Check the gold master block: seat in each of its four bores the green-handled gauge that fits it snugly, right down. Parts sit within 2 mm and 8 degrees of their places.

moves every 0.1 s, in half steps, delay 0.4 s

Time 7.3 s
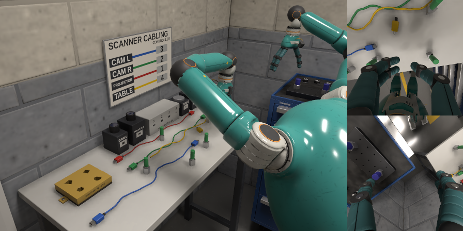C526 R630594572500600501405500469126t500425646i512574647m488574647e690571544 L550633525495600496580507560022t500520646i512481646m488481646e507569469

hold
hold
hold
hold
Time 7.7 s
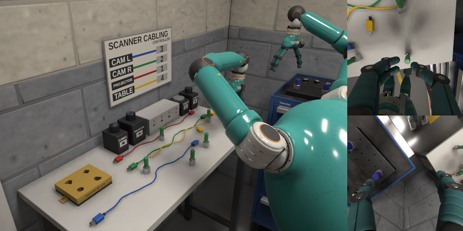C526 R630594572500600501405500469126t500425646i512574647m488574647e690571544 L564635536494600496580507560022t500520646i512481646m488481646e522571479

hold
hold
L501512496
L503524494
L503534494
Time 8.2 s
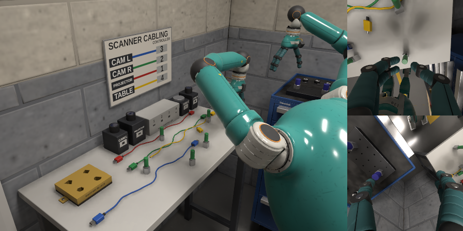C526 R630594572500600501405500469126t500425646i512574647m488574647e690571544 L565635537495600496580507560022t500520646i512481646m488481646e522572480

L504540496
L503536497
L501526499
L500514500
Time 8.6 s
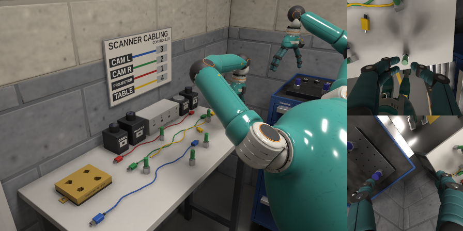C526 R630594572500600501405500469126t500425646i512574647m488574647e690571544 L565638536495600496580507560022t500520646i512481646m488481646e521573480

hold
hold
hold
hold
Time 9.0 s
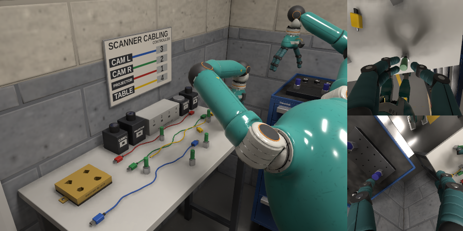C526 R630594572500600501405500469126t500425646i512574647m488574647e690571544 L566645535495600496580507560022t500520646i512481646m488481646e521576481

Lt500495500i500504500m500504500
hold
Lt500495500i500504500m500504500
Lt500495500i500504500m500504500
Lt500495500i500504500m500504500
Lt500495500i500504500m500504500
Lt500499500i500504500m500505500
